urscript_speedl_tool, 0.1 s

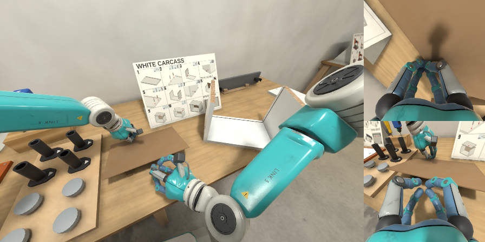R -72 347 177, -74 31 60, 57 76 30, 15, tips 0 -16 120, 12 0 118, 0 12 118, -12 0 117. L -222 410 352, 9 93 36, 50 27 -82, 0, tips 0 4 121, 5 0 124, 0 -5 123, -5 0 123. Base. Head -15 42. Camera 427, 0 67 74, 100 0 0

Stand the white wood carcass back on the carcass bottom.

speedl(in_tool([0.019, -0.018, 0.096, -0.07, -0.06, 0.05]), a=5) # right
rq_move(189) # right
set_thumb([0.000, -0.084, 0.043]) # right
set_index([0.120, 0.000, 0.058]) # right
set_middle([0.000, 0.120, 0.058]) # right
set_ring([-0.117, 0.000, 0.062]) # right
speedl(in_tool([0.000, 0.000, 0.000, 0.00, 0.00, 0.00]), a=5) # left
rq_move(255) # left
set_thumb([0.000, 0.002, 0.014]) # left
set_index([0.000, 0.000, 0.000]) # left
set_middle([0.000, 0.003, 0.011]) # left
set_ring([0.000, 0.000, 0.000]) # left
set_base([0.000, 0.000, 0.00])
set_head([0.00, 0.00])
